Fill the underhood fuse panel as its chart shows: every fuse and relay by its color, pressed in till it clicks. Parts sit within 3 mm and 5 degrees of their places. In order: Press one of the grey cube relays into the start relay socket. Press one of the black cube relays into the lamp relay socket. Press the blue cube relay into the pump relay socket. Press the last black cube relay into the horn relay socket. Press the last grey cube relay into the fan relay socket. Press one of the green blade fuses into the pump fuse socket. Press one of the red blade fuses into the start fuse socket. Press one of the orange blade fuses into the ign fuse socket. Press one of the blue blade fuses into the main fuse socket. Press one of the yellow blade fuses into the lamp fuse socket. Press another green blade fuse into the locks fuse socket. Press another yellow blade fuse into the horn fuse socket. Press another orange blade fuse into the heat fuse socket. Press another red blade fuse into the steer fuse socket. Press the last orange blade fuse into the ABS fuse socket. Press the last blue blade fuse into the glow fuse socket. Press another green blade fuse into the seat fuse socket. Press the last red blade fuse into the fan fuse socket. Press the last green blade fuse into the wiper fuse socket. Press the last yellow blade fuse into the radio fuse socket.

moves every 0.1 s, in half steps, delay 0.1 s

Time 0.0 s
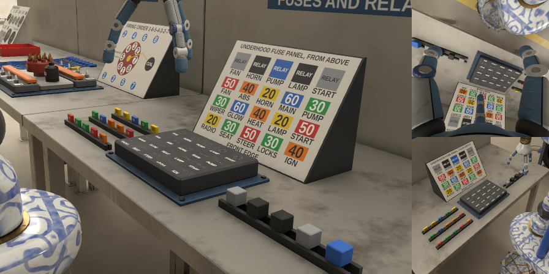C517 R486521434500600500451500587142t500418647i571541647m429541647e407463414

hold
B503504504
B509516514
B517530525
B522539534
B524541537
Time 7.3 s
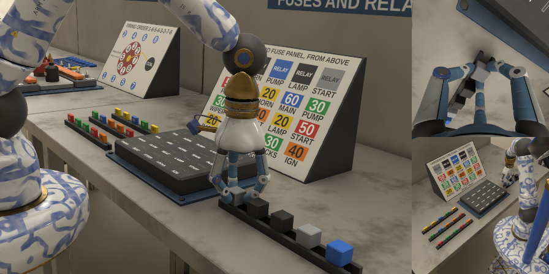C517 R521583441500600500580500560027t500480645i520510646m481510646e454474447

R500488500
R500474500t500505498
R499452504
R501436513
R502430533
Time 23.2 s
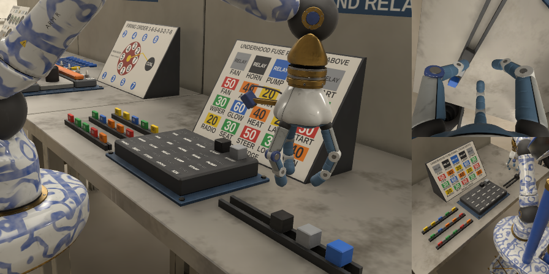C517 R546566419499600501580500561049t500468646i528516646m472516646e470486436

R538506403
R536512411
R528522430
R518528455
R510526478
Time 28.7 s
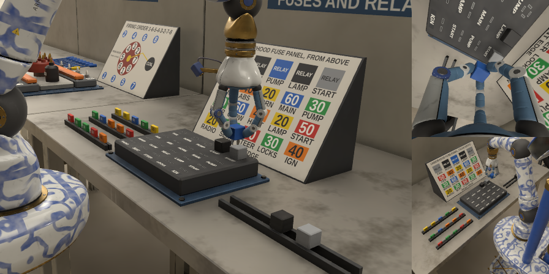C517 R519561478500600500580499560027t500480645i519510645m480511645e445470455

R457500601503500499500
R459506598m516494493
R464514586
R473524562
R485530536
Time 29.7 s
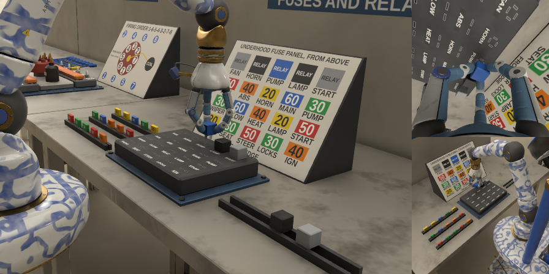C517 R508569503500600501580499560027t500480645i519510645m481511645e444472463

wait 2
R500506500
R500514500
R500516500
R500514500i485494493
R500512500
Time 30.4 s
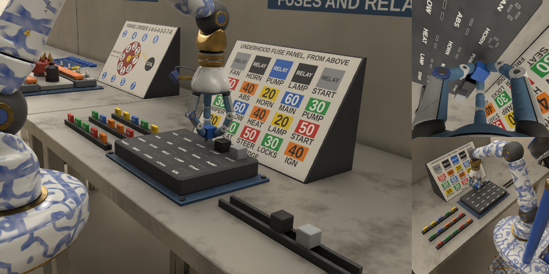C517 R508572503500600501580499560027t500480645i519510645m481511645e445472464

R500512500
hold
R500504500
hold
hold
R500510500t500515493i477490487m524489486
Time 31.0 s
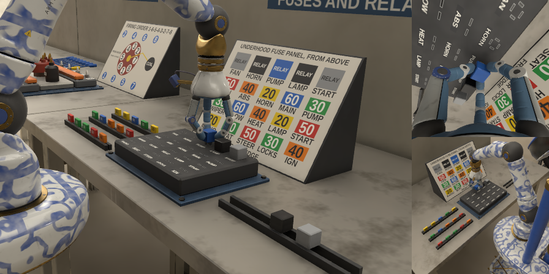C517 R508573503501600502580499560027t500480645i519511645m481511645e446473464

R500518500t500519490i471486482m529486481
R500524500t500520490i471486481m530486481
R500528500i471486481
Rt500518491
R502514501t500520490i472485483m527485483
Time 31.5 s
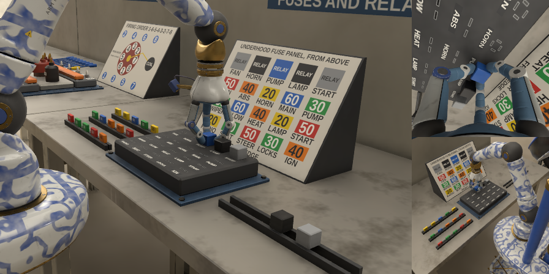C517 R507576503501600502580498560025t500481644i518510644m481510644e447473465

R502506501
R502498501
R500496500
hold
hold
Rt500515492i478488487m522488488
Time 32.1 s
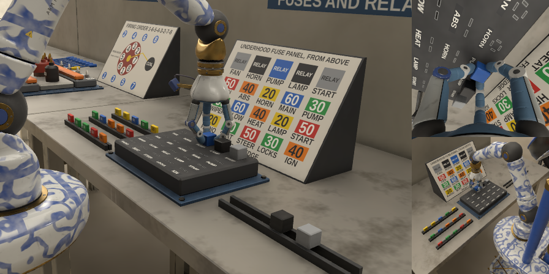C517 R508576503501600501580499560029t500479645i520510646m479510645e447473465

R502500501t500505498i492496497m508496497
Rt500499500i501500500m499500500
Rt500499500i501501500m499501500
Rt500499500i501501500m499501500
R500500500t500499500i501501500m499501500
R500496500t500497500i503502500m497502500
R500490500t500497500i503503500m497503500
R501476498i502502500
R503462492t500497500i502502500m498502500
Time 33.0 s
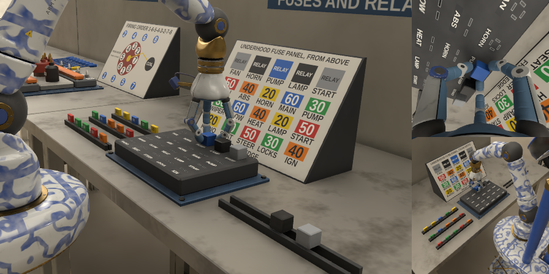C517 R508572503501600502580499560037t500475645i524513646m476513645e446473464

R511460466t500494501i504503501m497502501
R521468437t500494501m497502501
R531482415t500495501m497502501
R532494406
R533500404i501501500
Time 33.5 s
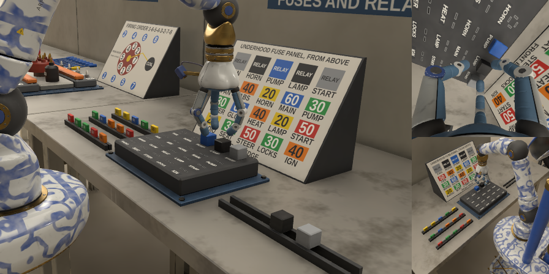C517 R514566486501600502580498560047t500468646i527516646m473515646e444470457

R534500402497500501500
R534500402
R533500404
R533500404
R533500404
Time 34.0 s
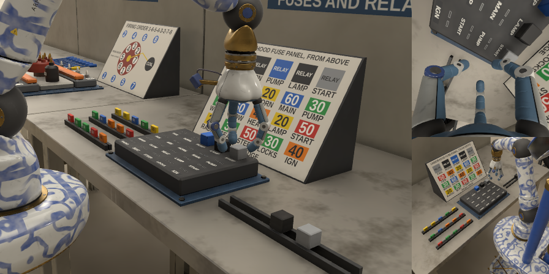C517 R523566460500600501580499560048t500468646i528516647m472516646e448471451

R536498404
R533500404
R533500404
R533500404
R533504404
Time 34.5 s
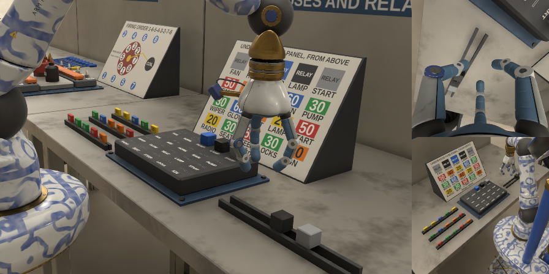C517 R532566434500600501580499560048t500468646i528516647m472516646e456475443

R532512409
R525522430
R517528453497500501500
R508524477
R504518491
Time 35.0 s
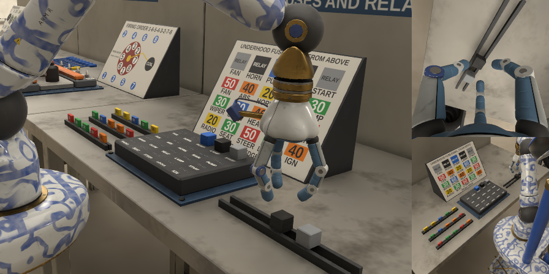C517 R538572418500600500580500560048t500468646i528516647m472516646e464481438

R499512497
hold
hold
hold
hold
R499512502
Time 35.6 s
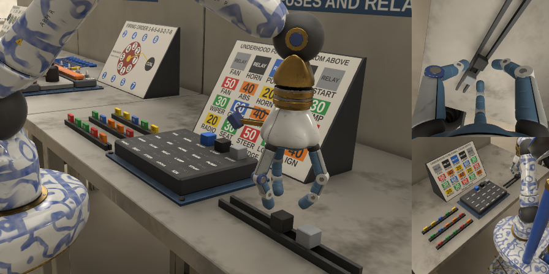C517 R538573418500600500580500560048t500468646i528516647m472516646e465481437

R499524502
R500532500
R500534500t500502500i498499500m502499500
R500532500t500508500i493496500m507496500
R500524500t500511500i490494500m510494500
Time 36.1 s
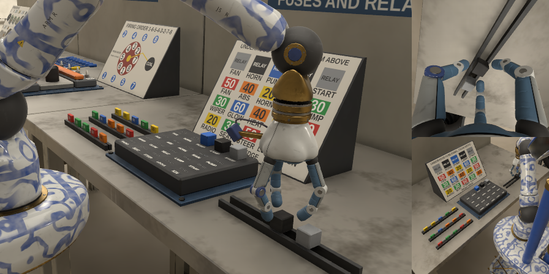C517 R538580418500600500580500560046t500469646i527516646m473515646e467483437

R500514500t500511500i490494500m510495500
Rt500503499i496497498m504498498
R500502500t500505497i491495495m509495495
Rt500509495i485492492m515492492
Rt500510496i484492493
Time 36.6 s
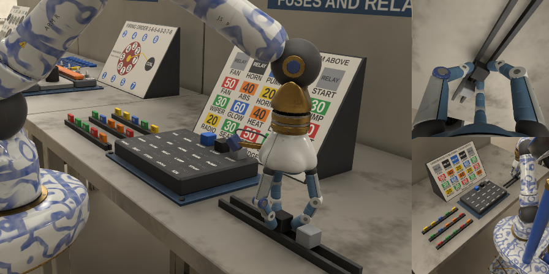C517 R538583418500600500580500560028t500479645i520510646m480510646e468484437

Ri485493493
Rt500509496
hold
R500498500
R500488500
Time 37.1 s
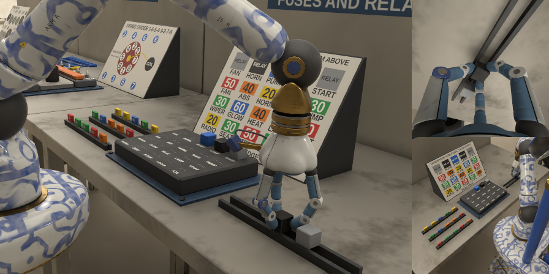C517 R538583418500600500580500560027t500480645i519510646m481510645e468484437

R499474502
R497452505
R495434511
R487426534
R477428559
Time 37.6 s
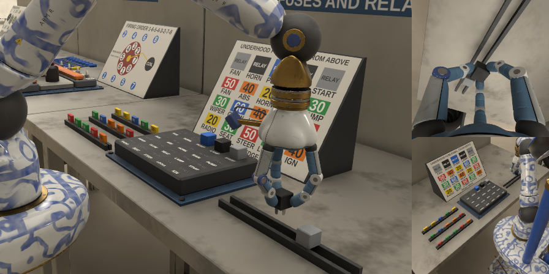C517 R536568423500600500580500560027t500480645i519510646m481510645e462479439

R468446580500502500500
R465466592
R463484598
R461494601502500501500
R459498600
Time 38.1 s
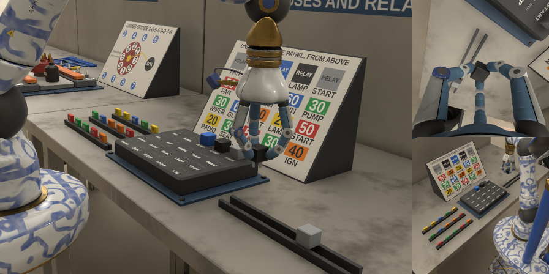C517 R527561446501600500581500559027t500480645i519510646m481510645e450472447

R459500600
R461500601i485494493m515494493
R462500600
R460500599
R459500600
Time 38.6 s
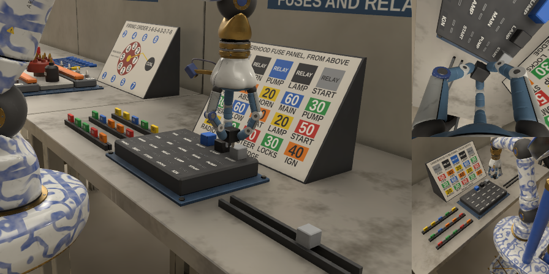C517 R515562475500600500581500559027t500480645i519511646m481510645e442469453

R461498601
R462498600503500499500
R462500600
R460500599
R463506595
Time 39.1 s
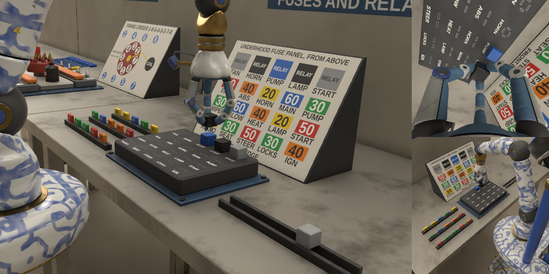C517 R505561499501600500581499559027t500480645i519511646m481510645e440469460

R465514588
R475526563
R485532536
R494526516
R499516504501500498500
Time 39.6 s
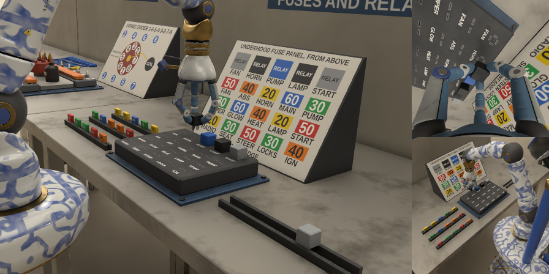C517 R500568514500600501581499559027t500480645i519511646m481510645e442472466

R500508500
hold
Rm516495493
R501500498
hold
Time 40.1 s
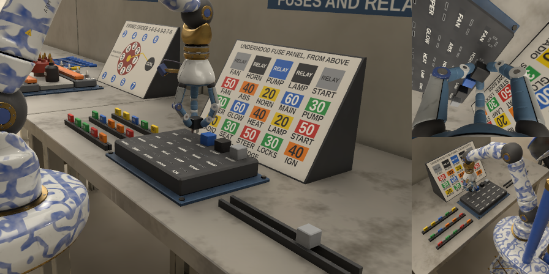C517 R500569514501600501581499559027t500480645i519511646m481510645e442472466

R500500500
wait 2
R500508500
R498514499
R498516499
R498512499
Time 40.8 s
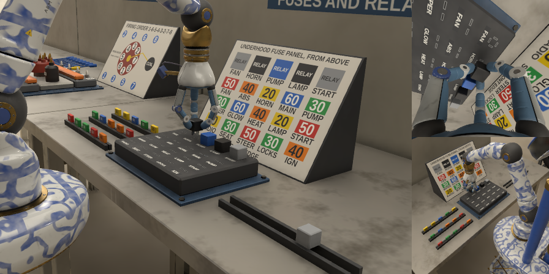C517 R499571514501600501581499559027t500480645i519511646m481511645e443472467

R500512500
R502512501
R500508500
hold
Ri484494493
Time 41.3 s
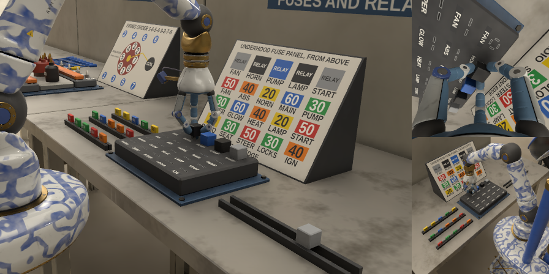C517 R499573514501600501581498559026t500480645i519511646m481511645e443473467

hold
R500504500t500510495i480492490m518492491
R500510500t500518491i472487482m527487483
R500516500t500519490i470486481m529486482
R500524500i470486481
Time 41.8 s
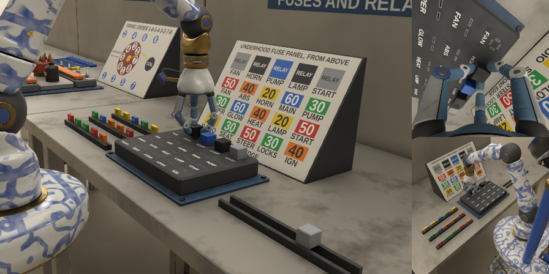C517 R499574514501600501581498559025t500482644i519511645m481510645e444473467

R500528500m529486482
Ri472484482m528484482
R499514502t500519490
R499506502
R500498500
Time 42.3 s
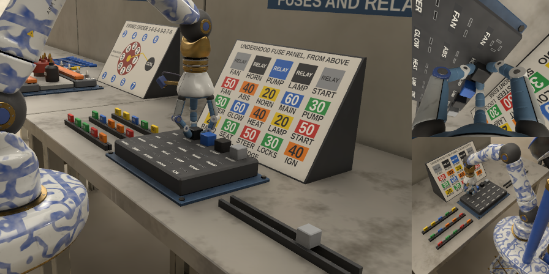C517 R499576514502600501581498559025t500481644i519510645m481510645e444473468

R500496500
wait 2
R500500500t500510496i485492493m515492493
Rt500501500i499500500m501500500
Rt500499500i501500500m499500500
Rt500499500i501501500m499501500
Rt500498499i501501499m499501499
Rt500498500i502501500m498501500
R500498500t500497500i503502500m497502500
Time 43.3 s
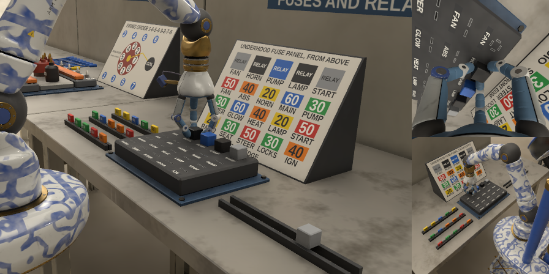C517 R499576514501600501581498559031t500478644i521511645m479511645e444473468

R500490500i502501500m497502500
R500474500
R502462494t500497500i502501500m498501500
R514460468t500494501i504503501m497502501
R528468437t500494501m497502501
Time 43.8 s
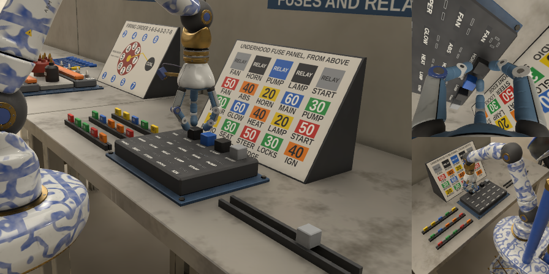C517 R501569511501600501581498559039t500473645i525513645m475514645e442471465

R538480415t500495501m497502501
R542492405t500497501i502502501
R542500401499500502500
R541502400m499501500
R542500401
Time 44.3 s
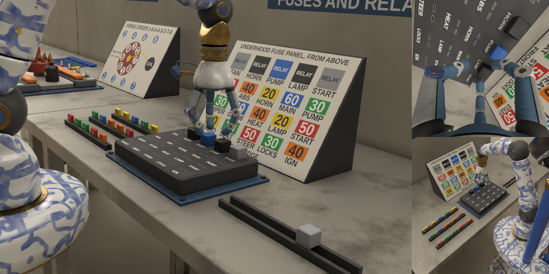C517 R511566486501600501581499559048t500468646i528516647m472515646e443470457

R542498401
R542500401
R542500401
R544500402498498499500
R542500401
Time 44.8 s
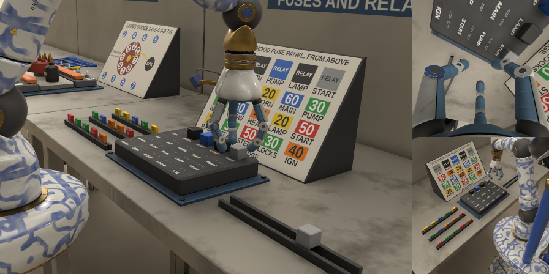C517 R523566460501600501580499560048t500468646i528516647m472516646e448471450

R542500401
R542500401
R544500402
R542500401497500501500
R542500401
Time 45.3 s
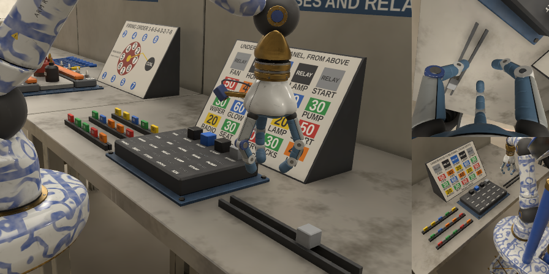C517 R535566433500600501580500560048t500468646i528516647m472516646e458476443

R542500401
R540506404
R538512410
R531520432
R521526454
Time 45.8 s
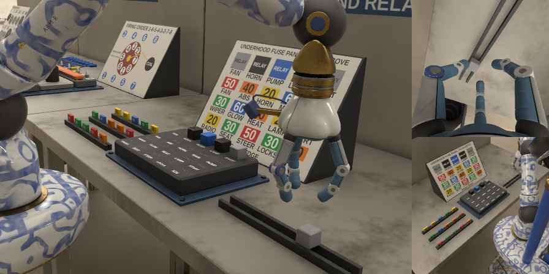C517 R545569409500600500580500560048t500468646i528516647m472516646e470486433

R510526478
R503520492
R500510500
R500504500
hold
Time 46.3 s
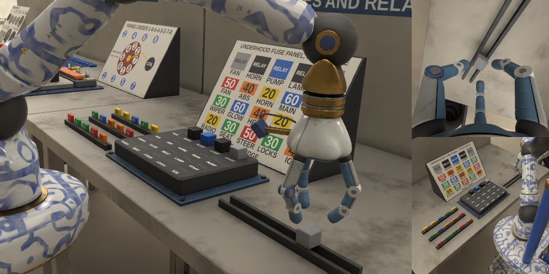C517 R547573406500600500580500560048t500468646i528516647m472516646e472489431

hold
hold
R500512500
R500524500
R500532500
R500534500t500502500i497498500m502499500
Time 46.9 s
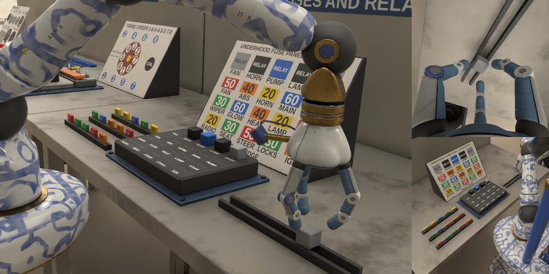C517 R547578406500600500580500560048t500468646i528516647m472516646e473490431

R500530500t500508500i492495500m507496500
R500524500t500511500i489494499m510495500
R500514500t500511500i491495499m510495500
R500506500t500504500i495497500m504498500
Ri498499500
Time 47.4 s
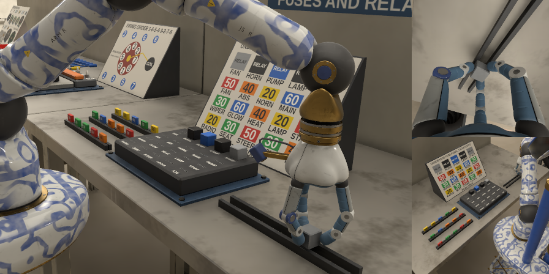C517 R547583406501600500580500560030t500478647i520511647m479512647e474491431

Rt500504497i492496496m508496496
Rt500510496i486493493m514493493
Rt500512495i483491491m517491492
hold
Rm516492492
R500498500
R500488500
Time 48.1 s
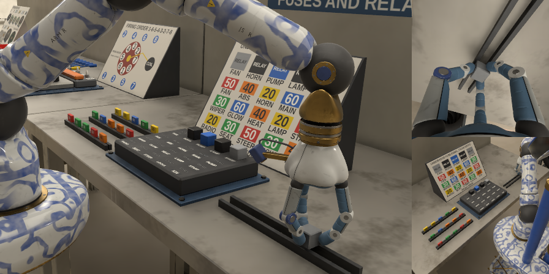C517 R547583406500600500580500560026t500480646i519510646m480511646e474491431

R500474500
R498452503
R494434513
R484426535
R472428560i483493491
